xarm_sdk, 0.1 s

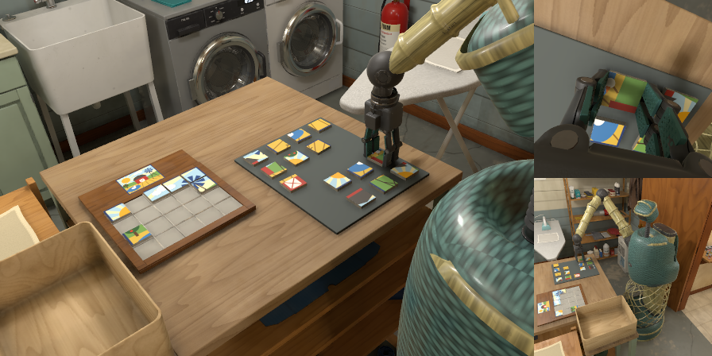R 580 -360 32, 0 0 -100, -100 0 0, 50. Base. Camera -112 534 794, 64 -48 -59, -65 -76 -8
arm.set_servo_cartesian([580.5, -360.2, 32.2, 179.9, -0.1, -89.9])
arm.set_gripper_position(376)
base.move(0.0, 0.0, 0.0)

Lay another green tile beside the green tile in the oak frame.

arm.set_servo_cartesian([585.6, -346.9, 53.4, 180.0, -0.1, -85.1])
arm.set_gripper_position(347)
